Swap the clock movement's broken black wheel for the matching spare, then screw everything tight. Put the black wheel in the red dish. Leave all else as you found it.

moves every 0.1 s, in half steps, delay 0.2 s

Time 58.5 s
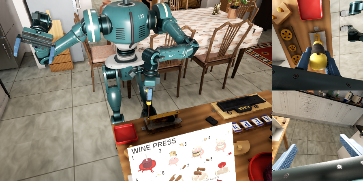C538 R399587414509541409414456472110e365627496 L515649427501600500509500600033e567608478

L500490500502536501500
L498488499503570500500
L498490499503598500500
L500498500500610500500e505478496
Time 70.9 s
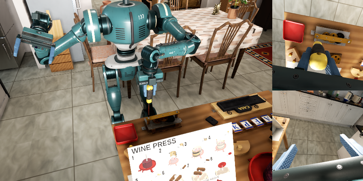C538 R399587414509541409414456472110e365627496 L515646427501600499599499513033e568603477

L498498499500614500500
L498500499500616500500
L499502504498614499500e508492503
L499500504498616499500
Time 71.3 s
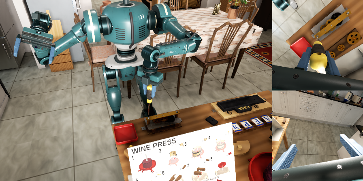C538 R399587414509541409414456472110e365627496 L514646426501600498576498435033e569601477

L500500500500616500500
L498500499501614498500
L498500499501614498500e502490501
L502498501500614500500
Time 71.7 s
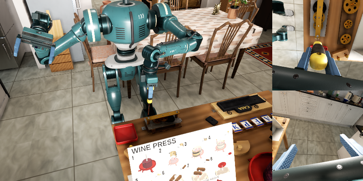C538 R399587414509541409414456472110e365627496 L514646427500600498503498400033e570599477

L502498501500614500500
L502500501500614500500
L499500502498614499500
L500500500500616500500e501488498
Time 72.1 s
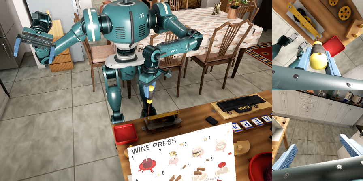C538 R399587414509541409415456472110e365627497 L514646427499600498429498430033e571598477

L502500501500610500500
L503504500500582500500
L501510498500548500500
L500514500500510500500
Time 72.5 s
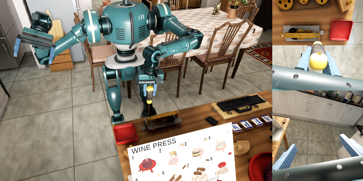C538 R399588414508541409414456472110e365627496 L515646427498600499400498502033e571597477

L498510499500478500500
L498508499500436500500
L498508499500402500500
L502508501499388502500
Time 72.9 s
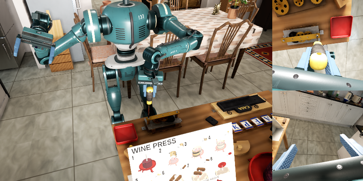C538 R399587414509541409414456472110e365627496 L514648427499600499400499502033e571598477

L502508501499384502500e503506502
L500508500500382500500e500500500
L498508499501382498500
L498508499501384498500
